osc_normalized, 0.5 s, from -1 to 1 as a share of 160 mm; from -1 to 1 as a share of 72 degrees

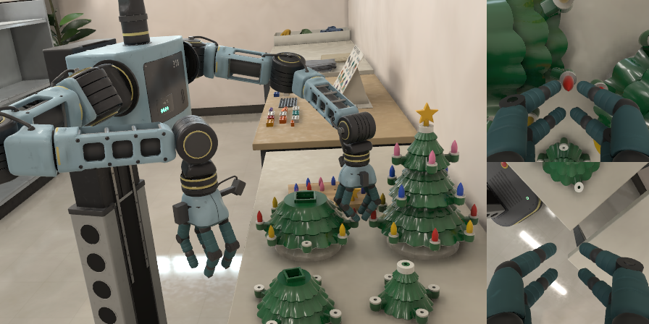R 346 -367 964, 0 0 -100, 87 -50 0, 26, tips 19 -21 131, 19 21 131, -19 21 131, -19 -21 131. L 547 77 854, 0 0 -100, 86 51 0, 18, tips 19 18 130, 19 -16 131, -19 -10 128, -19 11 129. Base. Camera 679 -1049 1406, -33 88 -33, 94 32 -9

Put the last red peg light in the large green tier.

[0.000, 0.000, 0.000, 0.000, 0.000, 0.000, 0.53, 0.000, 0.000, 0.000, 0.000, 0.000, 0.000, 0.000, 0.000, 0.000, 0.000, 0.000, 0.000, -0.228, 0.361, 0.245, 0.002, -0.001, 0.016, 0.63, 0.000, -0.004, 0.006, 0.000, -0.017, 0.001, 0.000, -0.045, 0.014, 0.000, 0.042, 0.015, 0.000, 0.000, 0.000]
